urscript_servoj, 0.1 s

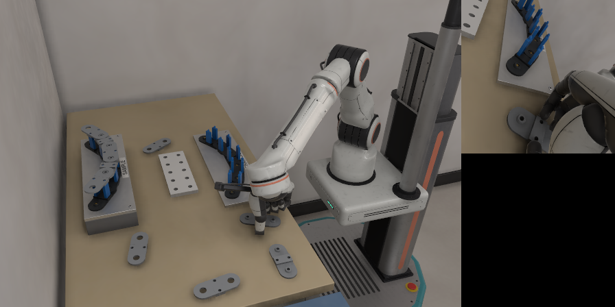R joints -40 29 84 -60 126 112, 486 254 -2, 0 0 -100, -42 -91 0, 22, tips 24 36 154, 24 97 156, 9 61 103, -14 57 92, -30 56 83. Torso joints 354. Base. Camera 809 1116 828, -22 -81 -55, -96 27 0
servoj([-0.6922, 0.5114, 1.4610, -1.0424, 2.1978, 1.9491])
rq_move(214)
set_thumb([0.024, 0.036, 0.154])
set_index([0.024, 0.097, 0.156])
set_middle([0.009, 0.061, 0.103])
set_ring([-0.014, 0.057, 0.092])
set_little([-0.030, 0.056, 0.083])
set_torso([0.354])
set_base([0.000, 0.000, 0.0000])

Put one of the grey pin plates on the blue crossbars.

servoj([-0.6914, 0.5089, 1.4592, -1.0440, 2.2017, 1.9442])
rq_move(243)
set_thumb([0.025, 0.042, 0.153])
set_index([0.025, 0.093, 0.154])
set_middle([0.009, 0.061, 0.098])
set_ring([-0.014, 0.057, 0.088])
set_little([-0.029, 0.057, 0.079])
